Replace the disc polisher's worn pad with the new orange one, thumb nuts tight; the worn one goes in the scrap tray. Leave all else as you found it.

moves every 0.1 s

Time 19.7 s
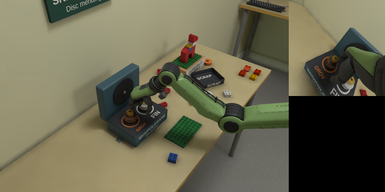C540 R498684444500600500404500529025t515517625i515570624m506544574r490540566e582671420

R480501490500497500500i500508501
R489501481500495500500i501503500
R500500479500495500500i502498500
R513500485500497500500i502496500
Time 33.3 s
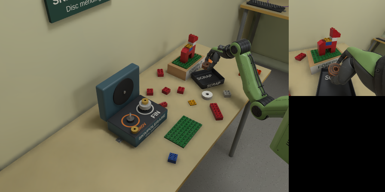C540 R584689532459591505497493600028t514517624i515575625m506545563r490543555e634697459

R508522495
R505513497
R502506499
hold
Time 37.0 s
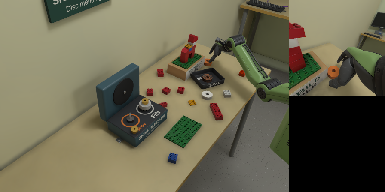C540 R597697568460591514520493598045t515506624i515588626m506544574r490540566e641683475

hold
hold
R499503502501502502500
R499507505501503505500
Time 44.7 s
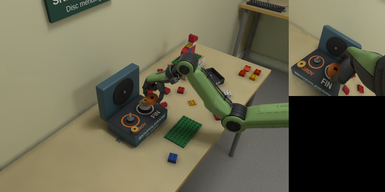C540 R508675453487599492417493556029t516515625i515574625m506545563r490543556e588677426

R457500478500490500500
R456503477500491500500
R462506479500493501500
R475509486500495501500
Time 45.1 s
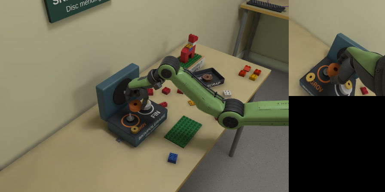C540 R491677444488599490411494545029t516515625i515574625m506545563r490543556e580666420

R487510493
R495507498
R498504499
hold
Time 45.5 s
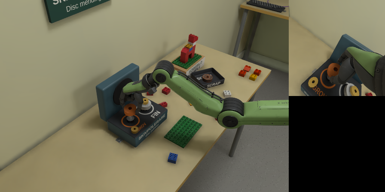C540 R488679442488599490410493543029t516515625i515574625m506545563r490543556e580664419

hold
hold
R500505501501499500500
R499511502
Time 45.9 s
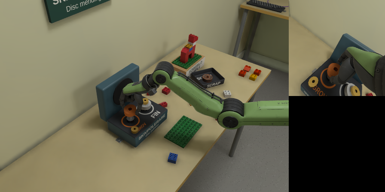C540 R487681443488599491410493543029t516515625i515574625m506545563r490543556e580665419

R499518502501499499500
R500520501
R500517500
R500511500t500509499i501492499
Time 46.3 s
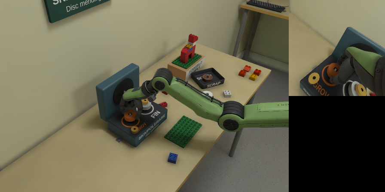C540 R487688443489599491409494542029t516515625i515574625m506545563r490543556e581668419

R500506501t500503500i500497500
Rt500499500i500501500
R500501500t500498500i500502500
R500501500t500497500i500503500
Rt500496500i500504500
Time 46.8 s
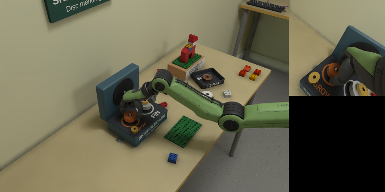C540 R487689443489599491409493542033t516513625i515576626m506545563r490543556e581669419

Rt500492500i500510500m500499505r500498504
Rt499496500i500508500m500498507r500499505
R500500500m500498507r500499505
R500498500m500500506r500499505
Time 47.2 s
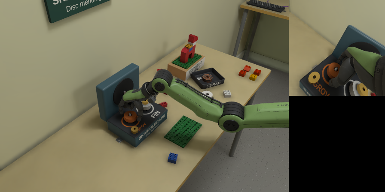C540 R487690443489599491409493542042t515507625i515585626m506543569r490542561e581669419

R500490500m500501504r500499504
R500482499t500503500i500497500m500501503r500499504
R503480494501498499500t500510500i500491500
R506484487502494498500t500510500i500496500
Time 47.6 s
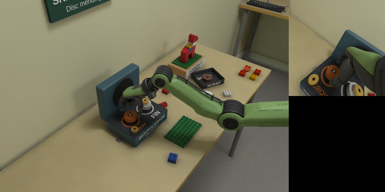C540 R488684442489599491409494541037t515510625i515582626m506544574r490540566e580667419

R510492478504490496500t500503500i500495500
R513499472505486495500t500502500i500497500
R514503471505485495500t500500499
R513503473504486495500t501506499i501493499m500500498r500500498
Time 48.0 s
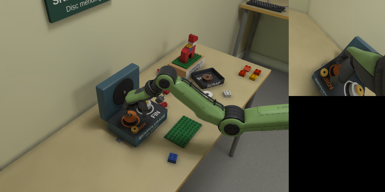C540 R493682432496600497403497524029t515516625i515577626m506544574r490540566e580670414

R509502480503490496500t500501500i500497500m500500501r500499500
R505501488502494498500i500501500m500500501r500500501
R502501494501497499500t500499500r500500501
R501500497
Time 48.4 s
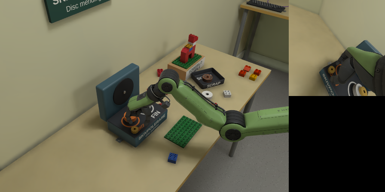C540 R496683427500600500401500513027t515517624i515576625m506543574r490540566e580672411

hold
hold
hold
R495508500
R491515500
